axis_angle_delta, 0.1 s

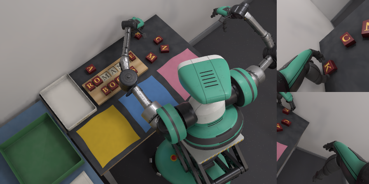R 495 -348 179, 0 0 -100, 100 0 0, 96, tips 15 -12 123, 21 106 124, 4 106 125, -13 107 122, -28 104 102. L 760 41 50, 21 10 -97, -43 90 0, 52, tips 15 -13 124, 24 -81 125, 6 -81 125, -10 -40 67, -21 -39 59. Base. Camera -265 517 1520, 40 -18 -90, -47 -88 -4

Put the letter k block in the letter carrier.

right position: 0.0 0.0 0.0
left position: -0.1 0.0 -0.2; gripper: 5.3; thumb: 0.0 0.1 0.0; index: 0.0 0.0 0.0; middle: 0.0 -0.1 0.0; ring: 0.0 0.0 0.0; little: 0.0 0.0 -0.1
